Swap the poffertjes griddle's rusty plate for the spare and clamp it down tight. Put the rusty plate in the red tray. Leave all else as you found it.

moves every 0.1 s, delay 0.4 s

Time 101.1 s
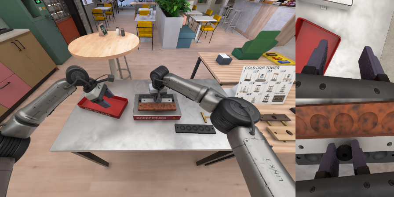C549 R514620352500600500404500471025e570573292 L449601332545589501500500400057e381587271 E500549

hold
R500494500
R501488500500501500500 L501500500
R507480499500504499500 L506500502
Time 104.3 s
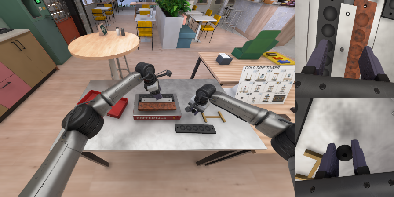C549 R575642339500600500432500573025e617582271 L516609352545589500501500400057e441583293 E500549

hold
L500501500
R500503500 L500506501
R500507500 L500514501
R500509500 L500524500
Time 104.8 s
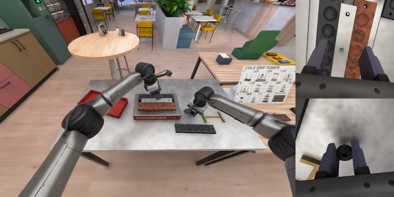C549 R575644339500600500432500573025e617583271 L516609352545589500501500400057e441583293 E500549

R500508500 L500530499
R500505500 L500525500
L500516500
L500507500
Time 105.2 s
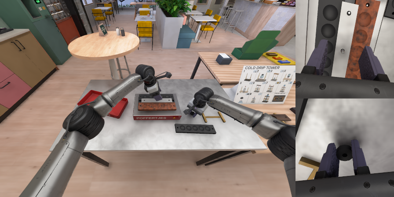C549 R575646340500600500432500573025e617584271 L516615352545589500501500400057e441586292 E500549

hold
hold
R500500500500500500537 L500500500500500500460
L500500500500500500460
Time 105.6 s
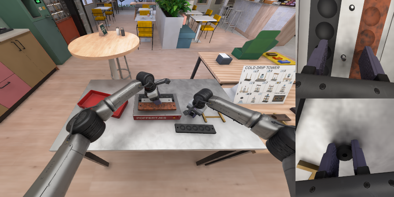C549 R575647340500600500432500573025e617585271 L516623352545589500501500400057e441590292 E500549

L500500500500500500460
L500500500500500500460
L500500500500500500460
L500500500500500500463
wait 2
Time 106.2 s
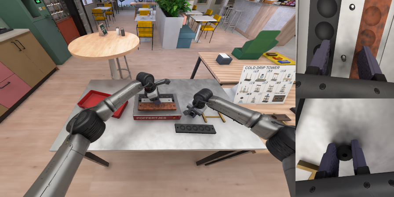C549 R575647340500600500432500573032e617585271 L516623352545589500501500400041e441590292 E500549

hold
hold
hold
hold
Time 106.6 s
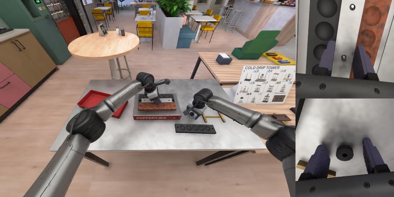C549 R575647340500600500432500573062e617585271 L516623352545589500501500400033e441590292 E500549

R500499500
R500494500
R500487499500501500500 L500499500
R500475497499503501500 L500494501
R501466494498505502500 L500486500
R502468489497509504500 L500474499
R502476483496513506500 L499465495
R501486480495516507500 L495470479
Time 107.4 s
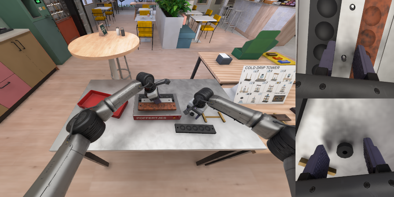C549 R575642339499600499433500575062e618582270 L516622352545589500501500400033e441590292 E500549

R501492480495517507500e515497485 L491482461
R500497479496516508500e515497485 L488493450
R501499480496516508500e516501482 L488498447
R502500481497516508500e516503481 L489501446
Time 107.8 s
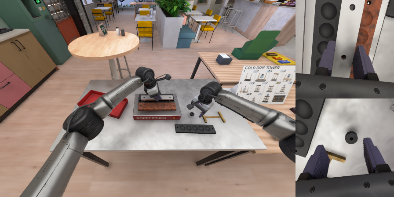C549 R576631333493600496445499584062e623579266 L516611350545589501501500400033e437585292 E500549

R502499481497516508500 L490504447
R501500481498516508500 L490514450
R501499482499516508500 L491525456
R502500483499515508500 L494538471
